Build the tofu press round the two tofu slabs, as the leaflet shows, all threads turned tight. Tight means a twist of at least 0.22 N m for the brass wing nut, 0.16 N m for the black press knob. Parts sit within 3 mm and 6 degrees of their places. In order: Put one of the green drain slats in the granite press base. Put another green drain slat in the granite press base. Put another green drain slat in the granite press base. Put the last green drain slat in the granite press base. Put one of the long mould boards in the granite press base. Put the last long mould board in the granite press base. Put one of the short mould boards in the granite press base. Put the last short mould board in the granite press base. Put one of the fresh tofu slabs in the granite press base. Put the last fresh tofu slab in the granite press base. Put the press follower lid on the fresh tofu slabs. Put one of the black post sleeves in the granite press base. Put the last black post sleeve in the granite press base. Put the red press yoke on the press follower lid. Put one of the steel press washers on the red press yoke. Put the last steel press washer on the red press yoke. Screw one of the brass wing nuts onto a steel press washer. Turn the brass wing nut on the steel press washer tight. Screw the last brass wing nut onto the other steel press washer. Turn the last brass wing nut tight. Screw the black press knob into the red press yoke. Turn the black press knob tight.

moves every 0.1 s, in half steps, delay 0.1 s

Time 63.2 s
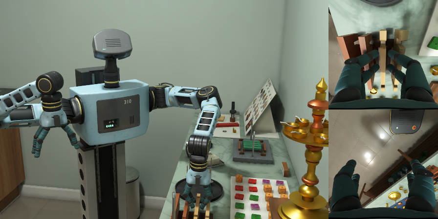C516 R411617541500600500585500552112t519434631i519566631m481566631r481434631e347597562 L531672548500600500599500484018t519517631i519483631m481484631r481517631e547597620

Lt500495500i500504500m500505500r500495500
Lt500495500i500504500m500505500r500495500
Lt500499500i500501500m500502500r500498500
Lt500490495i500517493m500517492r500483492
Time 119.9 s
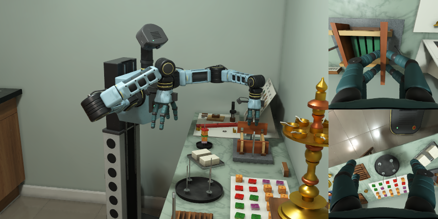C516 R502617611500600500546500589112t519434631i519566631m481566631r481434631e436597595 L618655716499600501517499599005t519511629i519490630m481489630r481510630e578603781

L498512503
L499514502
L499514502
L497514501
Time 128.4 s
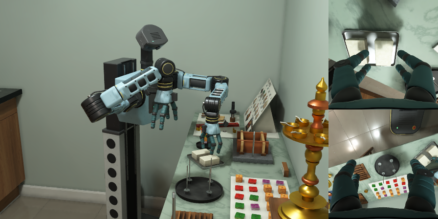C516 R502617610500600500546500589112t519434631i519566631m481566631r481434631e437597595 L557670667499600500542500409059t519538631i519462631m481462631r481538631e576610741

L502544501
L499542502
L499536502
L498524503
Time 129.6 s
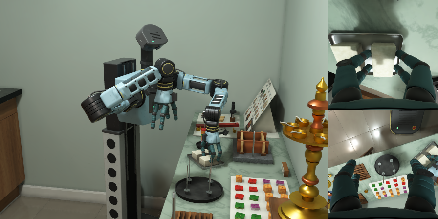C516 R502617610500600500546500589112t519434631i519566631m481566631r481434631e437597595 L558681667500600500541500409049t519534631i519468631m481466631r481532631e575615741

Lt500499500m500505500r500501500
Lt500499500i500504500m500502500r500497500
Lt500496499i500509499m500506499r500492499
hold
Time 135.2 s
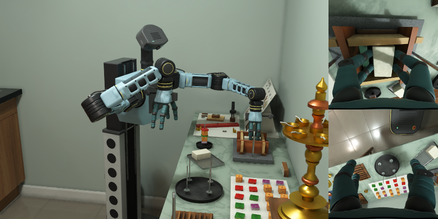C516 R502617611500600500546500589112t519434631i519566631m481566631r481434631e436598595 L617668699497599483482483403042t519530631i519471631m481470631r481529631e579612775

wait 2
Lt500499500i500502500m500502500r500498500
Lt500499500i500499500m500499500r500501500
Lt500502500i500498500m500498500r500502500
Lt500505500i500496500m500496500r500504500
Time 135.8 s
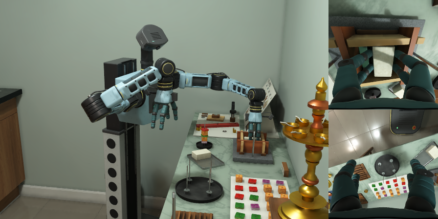C516 R502617611500600500546500589112t519434631i519566631m481566631r481434631e436598595 L617669699497599483482483403043t519530631i519470631m481469631r481530631e579613775

Lt500507500i500494500m500495500r500506500
L497500501t500505500
hold
hold
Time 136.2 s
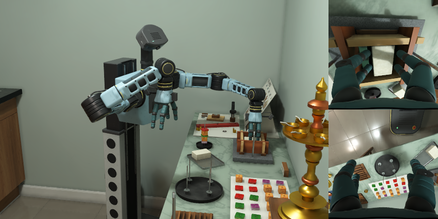C516 R502617611500600500546500589112t519434631i519566631m481566631r481434631e436598595 L616669699497599483482483403055t519536631i519465631m481465631r481535631e579613775

L499498502497500501500e500494500
L498496499493500501500
L498494499487500502500
L497494496482500504500
L497490496476500505500
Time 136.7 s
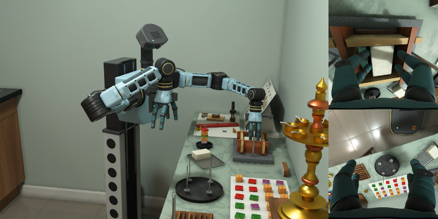C516 R502617611500600500546500589112t519434631i519566631m481566631r481434631e436597595 L616668699496598480482480404056t519536631i519464631m481464631r481536631e579612776

L498490492475500504500
L496490491477500503500
L495494488
L495496488
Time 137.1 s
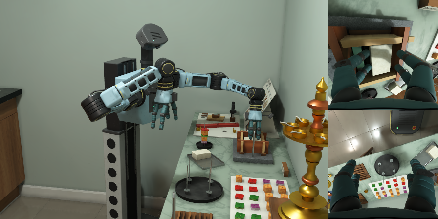C516 R502617611500600500546500589112t519434631i519566631m481566631r481434631e436597595 L616667697494594467483466407057t519536631i519464631m481464631r481536631e578614780

L497498489
L498498492
L497498494
L496498495
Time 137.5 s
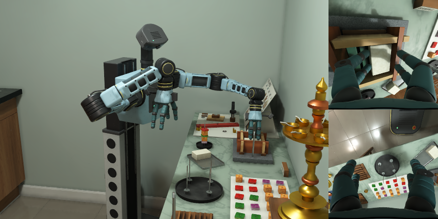C516 R502617611500600500546500589112t519434631i519566631m481566631r481434631e436597595 L616667695493593465483464408057t519536631i519464631m481464631r481536631e578614779

L497500496
hold
hold
hold
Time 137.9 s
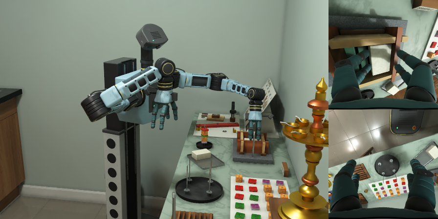C516 R502617611500600500546500589112t519434631i519566631m481566631r481434631e436597595 L616667694494593465483464408057t519536631i519464631m481464631r481536631e578614778

hold
Lm500500501
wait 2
L497470501
L490442501500498500500
L457426494505488498500
L419432489512478500500
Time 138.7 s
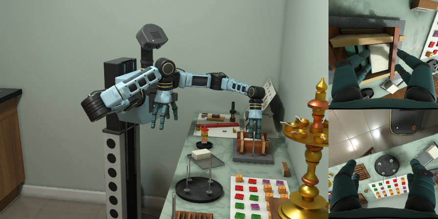C516 R502617611500600500546500589112t519434631i519566631m481566631r481434631e436597595 L615663694494593465483464408057t519536631i519464631m481463632r481536631e578613779

L381456484519470499500
L359484481522464501500
L350512481524462502500
L349532480526460503500e509490455
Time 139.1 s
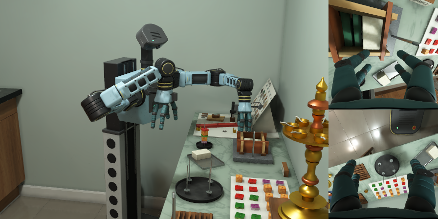C516 R502617611500600500546500589112t519434631i519566631m481566631r481434631e436597595 L599654691500596472498472404057t519536631i519464631m481464632r481536631e578608780

L350544481525462505500
L353550480525462505500
L357550482522464506500
L363548483521464507500
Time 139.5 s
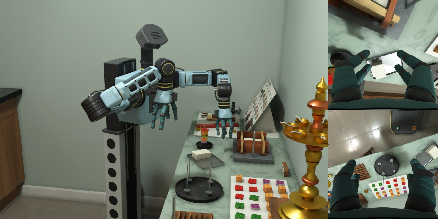C516 R502617610500600500546500589112t519434631i519566631m481566631r481434631e436597595 L574661688503599487521487403057t519536631i519464631m481464632r481536631e580607771

L384542486517470507500
L410532489512476507500
L446518495507486504500
hold
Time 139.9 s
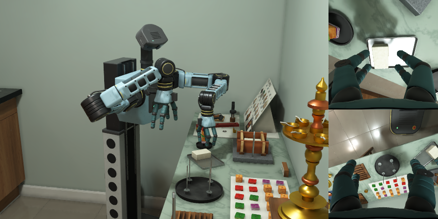C516 R502617610500600500546500589112t519434631i519566631m481566631r481434631e436597595 L553668684501600498539498408057t519536631i519464631m481464632r481536631e580610757

hold
hold
hold
hold
hold
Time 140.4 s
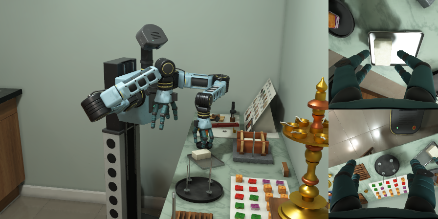C516 R502617610500600500546500589112t519434631i519566631m481566631r481434631e436597595 L550669684500600500541500409057t519536631i519464631m481464632r481536631e579611755

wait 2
L498516503t500502500i500498500m500498499r500502500
L498530503
L498544503
L498546503
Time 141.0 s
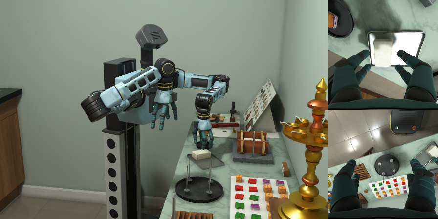C516 R502617610500600500546500589112t519434631i519566631m481566631r481434631e436597595 L550672684500600500541500409059t519538631i519463631m481462631r481537631e579612755

L498544503
L499538502
L501526503
L501512503500500500500
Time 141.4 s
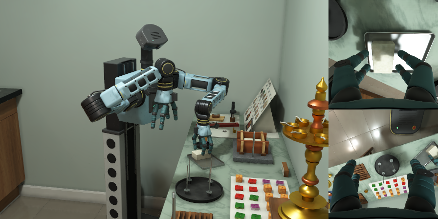C516 R502617610500600500546500589112t519434631i519566631m481566631r481434631e436597595 L550679684500600500541500409060t519538631i519462631m481462631r481537631e579615754

hold
hold
Lt500494500i500506500m500506500r500495500
Lt500489500i500511500m500511500
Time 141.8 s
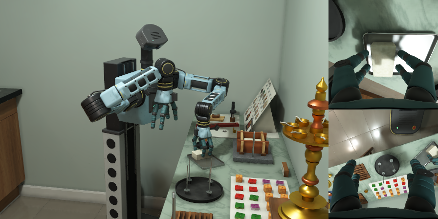C516 R502617610500600500546500589112t519434631i519566631m481566631r481434631e436597595 L550681684500600500541500409060t519538631i519462631m481462631r481537631e579616754

Lt500495500i500506500m500505500r500495500
Lt500495500i500505500m500505500r500495500
Lt500501500i500499500m500499500r500495500
Lt500499500i500502499m500501500r500499500
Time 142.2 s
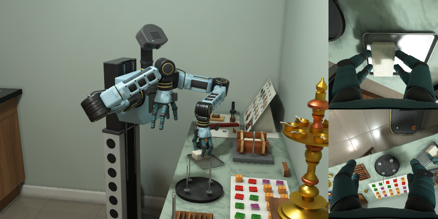C516 R502617610500600500546500589112t519434631i519566631m481566631r481434631e436597595 L550681684500600500541500409048t519532631i519468631m481468631r481532631e579616754

Lt500496499i500507498m500507499r500495499
Li500509498m500508499r500494499
Li500507499
Lr500494499
Lm500505499
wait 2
L501470503
L504440505500502500500
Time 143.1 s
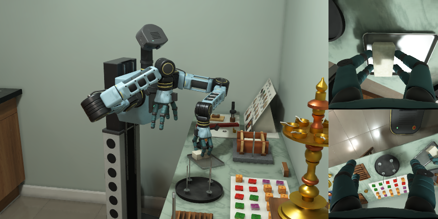C516 R502617610500600500546500589112t519434631i519566631m481566631r481434631e436597595 L550681684500600500541500409044t519530630i519470631m481470631r481530631e579616755

L524414511500506500500t500497500
L547406519500512500500
L572412527500520500500
L590424532500524500500
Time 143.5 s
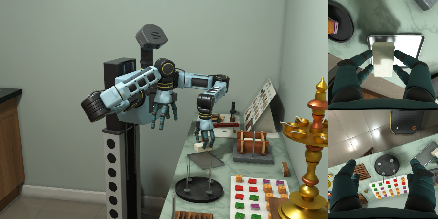C516 R502617610500600500546500589112t519434631i519566631m481566631r481434631e436597595 L553669685500600500539500408043t519530630i519471631m481470630r481530631e580611757

L601434536500526500500
L605440538500526500500
L608450537501528498500
L611460539501528498500
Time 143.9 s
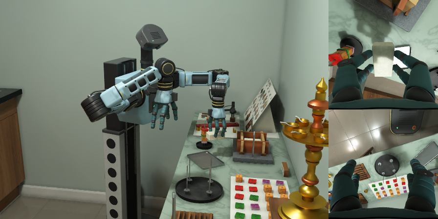C516 R502617610500600500546500589112t519434631i519566631m481566631r481434631e436597595 L570657691499600500525500403042t519529631i519471631m481470630r481529631e580605767

L614476541501530498500
L616486542501530498500
L618494543501530498500
L619498541499530497500
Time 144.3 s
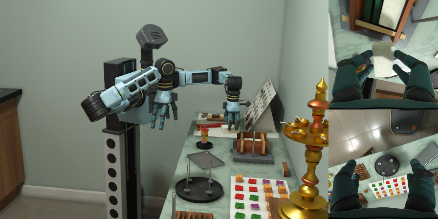C516 R502617610500600500546500589112t519434631i519566631m481566631r481434631e436597595 L589652698499600500507500400042t519529631i519471631m481471630r481529631e579604773

L619502541499530497500
L613508540499530497500
L589524534501524498500
L561538523501516498500e501508489
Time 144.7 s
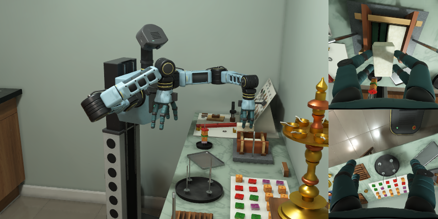C516 R502617611500600500546500589112t519434631i519566631m481566631r481434631e436597595 L610652705499600500489500401042t519529631i519471631m481471630r481529631e579604775

L530534512e500508496
L511520504e500502496
hold
hold
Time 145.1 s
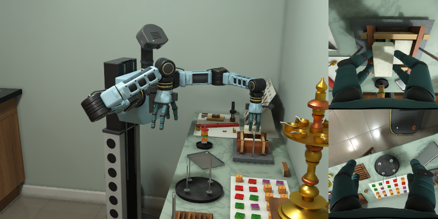C516 R502617611500600500546500589112t519434631i519566631m481566631r481434631e436597595 L618657708499600500482500402042t519529631i519471631m481471630r481529631e579605774

hold
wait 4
L497500501
L497502501
L496504500
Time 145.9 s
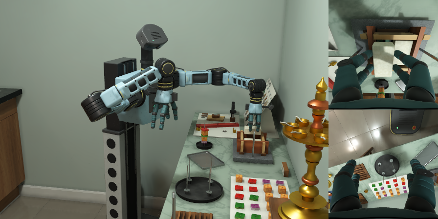C516 R502617611500600500546500589112t519434631i519566631m481566631r481434631e436597595 L618658708500600500482500402042t519529631i519471631m481471630r481529631e579605774

L497508501
L496510503
L498512503
L498512503
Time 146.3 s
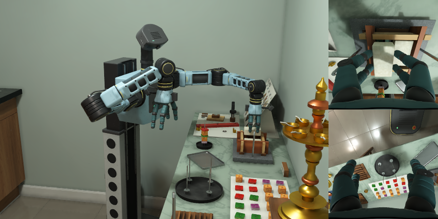C516 R502617611500600500546500589112t519434631i519566631m481566631r481434631e436597595 L617659707500600500482500402042t519529631i519471631m481471630r481529631e579606774

L499512502
L499512502
L499512502
L499512502
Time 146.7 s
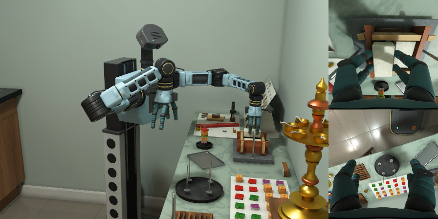C516 R502617611500600500546500589112t519434631i519566631m481566631r481434631e436597595 L617662708500600500482500402042t519529631i519471631m481471630r481529631e579607774

L497512501
L497508501
L497504501
hold
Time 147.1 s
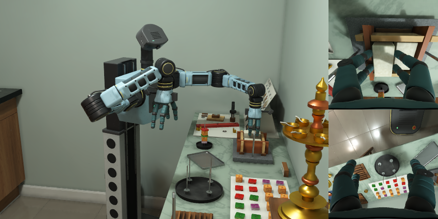C516 R502617611500600500546500589112t519434631i519566631m481566631r481434631e436597595 L617664707500600500482500402042t519529631i519471631m481471630r481529631e579608774

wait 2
Lt500505500i500496500m500496500r500504500
hold
Lt500505500
L498500503t500505500i500496500m500496500r500504500
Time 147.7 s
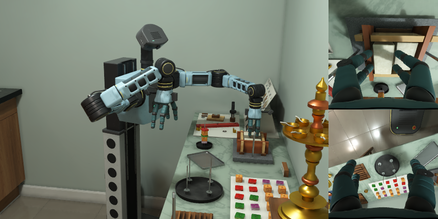C516 R502617611500600500546500589112t519434631i519566631m481566631r481434631e436597595 L617664707500600500482500402047t519533631i519469631m481469630r481531631e579608774

Lt500505500
Li500496500m500496500r500503500
hold
Lr500502500
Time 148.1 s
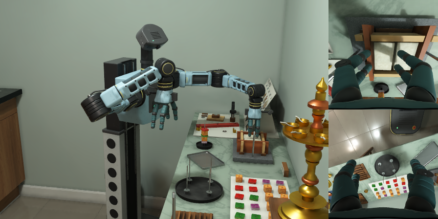C516 R502617611500600500546500589112t519434631i519566631m481566631r481434631e436597595 L617664708500600500482500402057t519538631i519465631m481464630r481535631e579608774

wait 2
L498472503t500499501i500499501m500499501r500502501
L498442508500502500500
L496406519
L492386535
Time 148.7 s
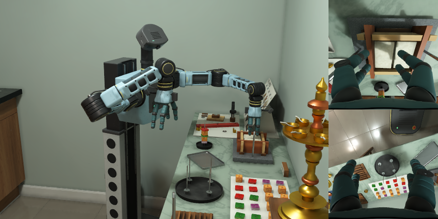C516 R502617611500600500546500589112t519434631i519566631m481566631r481434631e436597595 L617661708500600500482500402059t519538631i519463631m481463631r481538631e579607775

L485392560
L479412587502502501500
L475452614
L471488633501504503500
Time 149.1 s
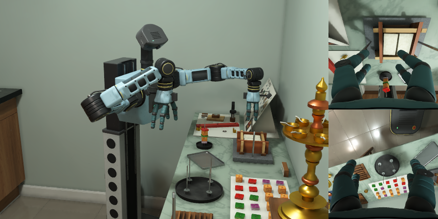C516 R502617610500600500546500589112t519434631i519566631m481566631r481434631e436597595 L615643716500600500481500402059t519538631i519463631m481462631r481538631e578601782

L470514644
L469524645499504502500
L467532644
L466536643502504501500
